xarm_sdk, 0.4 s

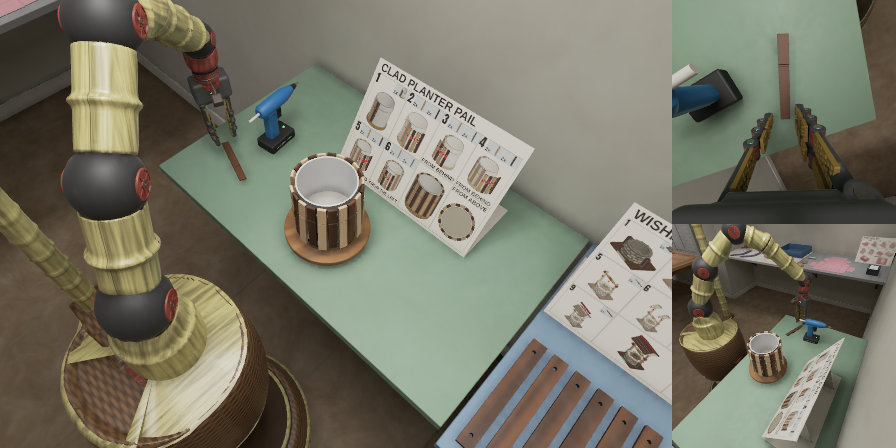R 478 381 62, -1 -6 -100, -94 33 -1, 36. Base. Camera 23 -472 1001, 40 38 -83, 69 -72 0
arm.set_servo_cartesian([478.0, 381.3, 62.0, -179.6, -3.5, -109.4])
arm.set_gripper_position(230)
base.move(0.0, 0.0, 0.0)

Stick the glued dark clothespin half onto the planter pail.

arm.set_servo_cartesian([477.3, 380.6, 52.6, -179.9, -2.8, -109.7])
base.move(-0.1, 0.0, 0.0)
